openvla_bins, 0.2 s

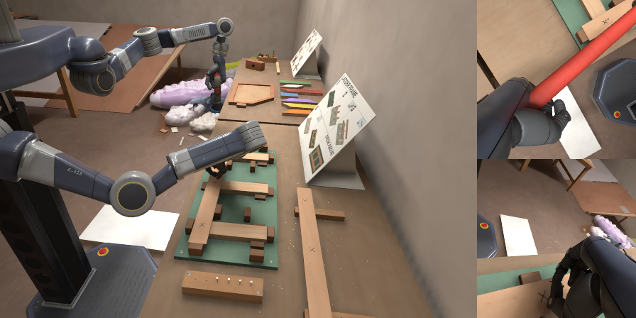R -81 51 868, -12 77 62, -66 -53 53, 0, tips 17 40 106, 20 51 108, 6 44 66, -10 42 59, -22 41 54. L -138 -292 1121, -77 61 19, -64 -72 -27, 0, tips 34 -65 102, 21 -42 64, 6 -41 64, -10 -37 60, -22 -34 57. Base. Camera 573, 3 -84 -55

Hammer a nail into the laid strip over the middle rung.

128 128 127 128 128 128 0 128 128 128 128 128 128 128 128 128 128 128 128 128 128 128 128 128 128 128 128 128 0 128 128 128 128 128 128 127 129 128 128 128 128 128 128 128 128 128 128
